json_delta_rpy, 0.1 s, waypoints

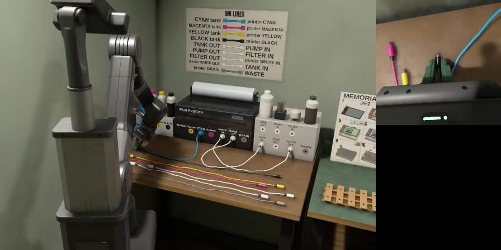R 575 -18 17, 23 44 -87, 88 -47 -1, 11. Camera -968 -224 737, 93 -1 -37, -1 -100 0

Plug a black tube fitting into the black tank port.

{"arm": {"position": {"x": 0.7, "y": -1.7, "z": 22.9}, "rotation": {"roll": 0.0, "pitch": -0.1, "yaw": 0.0}, "grip": 0.00}}
